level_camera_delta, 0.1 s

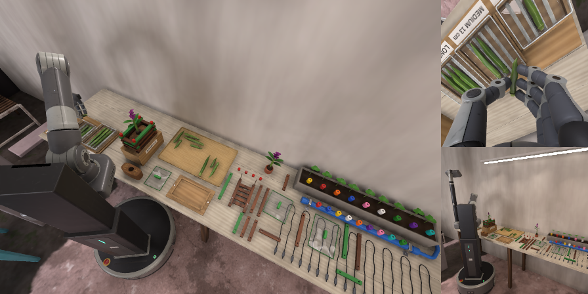R -886 1021 963, 0 100 0, -41 0 91, 9, tips 0 -18 176, 30 13 178, 0 14 178, -30 13 178. Base. Camera 1139, 5 81 58, 100 -6 0

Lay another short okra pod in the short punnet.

R437511497500469501491t500505498i500497499m500498499r500496498 B500500500
